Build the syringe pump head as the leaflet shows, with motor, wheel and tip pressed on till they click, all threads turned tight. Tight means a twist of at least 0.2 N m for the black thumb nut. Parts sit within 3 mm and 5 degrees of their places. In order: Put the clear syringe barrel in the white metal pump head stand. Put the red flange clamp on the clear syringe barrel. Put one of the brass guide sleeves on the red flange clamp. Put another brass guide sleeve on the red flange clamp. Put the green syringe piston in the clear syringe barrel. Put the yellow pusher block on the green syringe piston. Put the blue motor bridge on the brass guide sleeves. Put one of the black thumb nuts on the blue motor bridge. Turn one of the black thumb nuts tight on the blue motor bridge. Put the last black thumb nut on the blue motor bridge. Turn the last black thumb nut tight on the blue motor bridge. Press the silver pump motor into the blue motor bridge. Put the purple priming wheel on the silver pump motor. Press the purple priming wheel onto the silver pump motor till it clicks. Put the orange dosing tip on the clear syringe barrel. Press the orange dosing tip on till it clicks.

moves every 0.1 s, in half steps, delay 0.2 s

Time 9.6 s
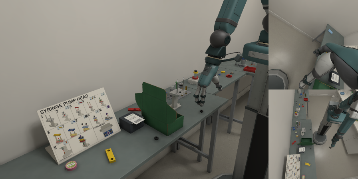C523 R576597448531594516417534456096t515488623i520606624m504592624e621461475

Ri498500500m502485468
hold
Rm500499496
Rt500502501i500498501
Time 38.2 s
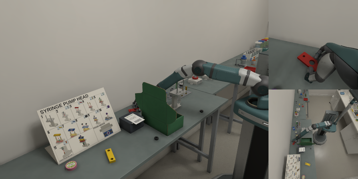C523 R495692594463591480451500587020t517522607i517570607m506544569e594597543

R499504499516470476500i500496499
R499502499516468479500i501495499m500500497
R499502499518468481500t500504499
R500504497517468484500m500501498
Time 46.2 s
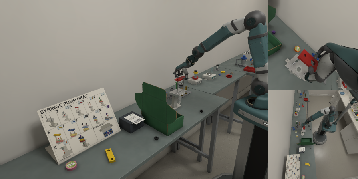C523 R578631590501600499432501574019t517523607i517570608m506544563e649530517

hold
R500518500
R500538500
R500550500
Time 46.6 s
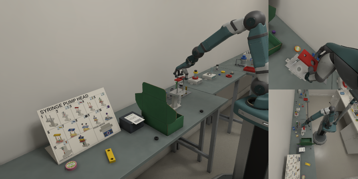C523 R578633590501600499432501574019t517523607i517570608m506544563e648530518

R500554500
R500554497
R499554499
R500550500
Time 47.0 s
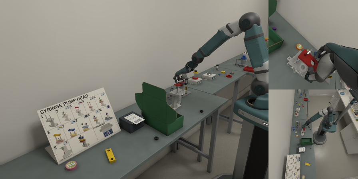C523 R578644590501600499432502574019t517523607i517570608m506544563e644532523

R500546500
R500538500
R501528499
R501514499
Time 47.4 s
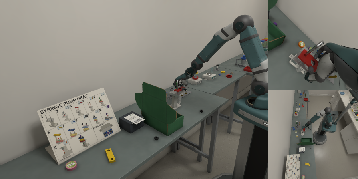C523 R578653590501600499432502574019t517523607i517570608m506544563e639535527

hold
R500500500
hold
Rt500502499i500496498
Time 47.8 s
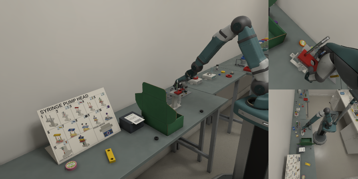C523 R578655590501600499432501574019t517523607i517570608m506544563e639536528

Rt500501500i500499500
R499500499t500499500i500501500
Rt499496500i500503500
Rt499495500i500505500
Rt498493500i499508499m500499505
Rt499496500i499505499m500500506
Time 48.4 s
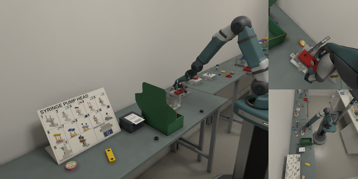C523 R578655590501600499432501574024t517520607i517573608m506544563e638536528

Rm500500507
R500498500m500500506
R500486500m500500505
R500476500m500500503
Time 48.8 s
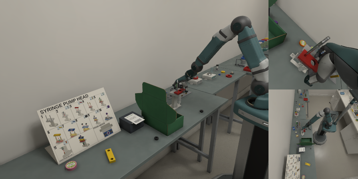C523 R578655590501600499432501574030t516516607i516578607m506544571e639536528

R500480500
hold
hold
R500500500
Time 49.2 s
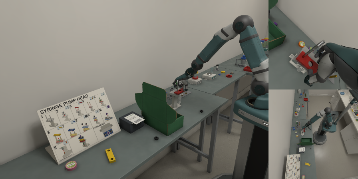C523 R578652590501600499432501574030t516516607i516578607m506544574e640535527

R499496501t501504500i501494501
R489474505500502503500t501505500i501490501
R478450512501504507500i501495500
R474424522504506510500t500504500i500496500
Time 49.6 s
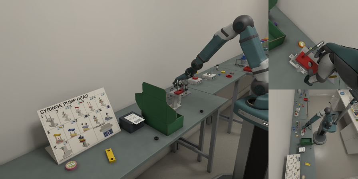C523 R577650590501600499433501574025t516519607i517573608m506544574e641535526

R475412532504510513500i500498500
R483410546504514516500
R495418556504518516500t501503500
R509442563504520516500t500501499i500498499
